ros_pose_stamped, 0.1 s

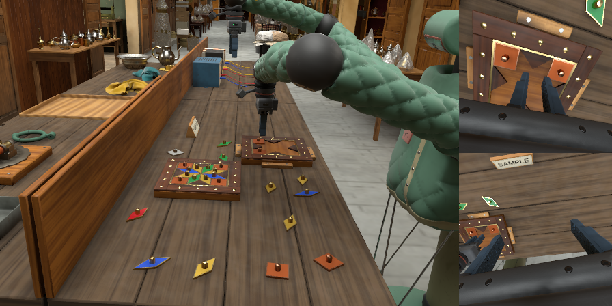R 686 -470 1131, 0 0 -100, 0 -100 0, 110. L 598 -194 901, 0 0 -100, -5 -100 0, 22. Base. Camera 812 1146 1318, -7 -93 -35, -100 7 3
right_pose: {position: {x: 0.6858, y: -0.4698, z: 1.1310}, orientation: {x: -1.000, y: 0.000, z: 0.001, w: 0.001}}
right_gripper: {position: 0.1100}
left_pose: {position: {x: 0.5975, y: -0.1937, z: 0.9013}, orientation: {x: 1.000, y: -0.026, z: 0.001, w: 0.001}}
left_gripper: {position: 0.0222}
base: {forward: 0.0000, left: 0.0000, turn_left: 0.000}

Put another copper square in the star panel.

right_pose: {position: {x: 0.6861, y: -0.4693, z: 1.1312}, orientation: {x: -1.000, y: 0.000, z: 0.001, w: 0.001}}
left_pose: {position: {x: 0.5938, y: -0.1387, z: 0.9036}, orientation: {x: 1.000, y: -0.005, z: 0.000, w: 0.001}}
base: {forward: 0.0000, left: -0.0002, turn_left: 0.000}
